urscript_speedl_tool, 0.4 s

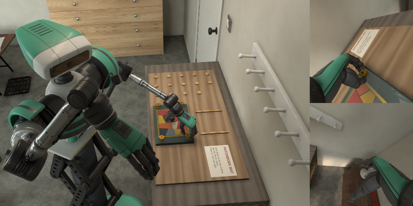R -73 629 498, 0 100 0, 89 0 -45, 96, tips 15 -12 123, 21 106 124, 4 106 125, -13 107 122, -28 104 102. L 131 1255 1161, -1 100 2, -91 -2 42, 19, tips 14 -30 124, 24 -65 126, 6 -64 125, -10 -43 55, -22 -42 51. Base. Camera 1319, -2 66 75, 100 4 0

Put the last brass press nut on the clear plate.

speedl(in_tool([0.000, 0.000, 0.000, 0.00, 0.00, 0.00]), a=5) # right
rq_move(0) # right
set_thumb([0.000, 0.000, 0.000]) # right
set_index([0.000, 0.000, 0.000]) # right
set_middle([0.000, 0.000, 0.000]) # right
set_ring([0.000, 0.000, 0.000]) # right
set_little([0.000, 0.000, 0.000]) # right
speedl(in_tool([-0.004, -0.003, 0.001, -0.01, -0.02, 1.53]), a=5) # left
rq_move(244) # left
set_thumb([0.000, 0.003, 0.002]) # left
set_index([0.000, 0.000, 0.000]) # left
set_middle([0.000, 0.000, 0.000]) # left
set_ring([0.000, 0.000, 0.000]) # left
set_little([0.000, 0.000, 0.000]) # left
set_base([0.000, 0.000, 0.000])
